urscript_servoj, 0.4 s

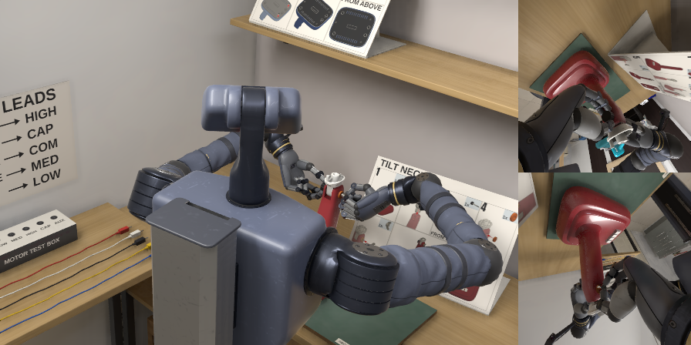R joints 73 26 -77 71 -43 67 -26, 579 48 246, 20 98 0, -71 14 -69, 2, tips 17 33 106, 19 58 108, 7 43 69, -10 40 61, -21 40 55. L joints 60 33 -44 67 107 -91 105, 594 113 246, -19 -98 0, -2 0 100, 17, tips 17 -31 124, 24 -62 125, 6 -62 125, -10 -40 62, -21 -40 55. Torso joints 656. Base. Camera -828 -550 1110, 75 46 -47, 54 -84 5
servoj([1.2802, 0.4537, -1.3389, 1.2326, -0.7561, 1.1686, -0.4458]) # right
rq_move(249) # right
set_thumb([0.017, 0.033, 0.106]) # right
set_index([0.019, 0.058, 0.108]) # right
set_middle([0.007, 0.043, 0.069]) # right
set_ring([-0.010, 0.040, 0.061]) # right
set_little([-0.021, 0.040, 0.055]) # right
servoj([1.0518, 0.5809, -0.7751, 1.1750, 1.8758, -1.5833, 1.8393]) # left
rq_move(211) # left
set_thumb([0.017, -0.031, 0.124]) # left
set_index([0.024, -0.062, 0.125]) # left
set_middle([0.006, -0.062, 0.125]) # left
set_ring([-0.010, -0.040, 0.062]) # left
set_little([-0.021, -0.040, 0.055]) # left
set_torso([0.656])
set_base([0.000, 0.000, 0.0000])

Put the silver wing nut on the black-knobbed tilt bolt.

servoj([1.1751, 0.2782, -1.2613, 0.8274, -0.3471, 1.5114, -0.0561]) # right
rq_move(252) # right
set_thumb([0.017, 0.031, 0.105]) # right
set_index([0.019, 0.053, 0.106]) # right
set_middle([0.007, 0.043, 0.065]) # right
set_ring([-0.010, 0.041, 0.058]) # right
set_little([-0.021, 0.041, 0.053]) # right
servoj([0.7588, 0.6624, -0.5697, 1.4720, 1.7863, -1.1348, 1.2930]) # left
rq_move(251) # left
set_thumb([0.016, -0.050, 0.117]) # left
set_index([0.022, -0.053, 0.122]) # left
set_middle([0.006, -0.051, 0.121]) # left
set_ring([-0.010, -0.040, 0.059]) # left
set_little([-0.021, -0.040, 0.053]) # left
set_base([0.000, 0.000, 0.0004])
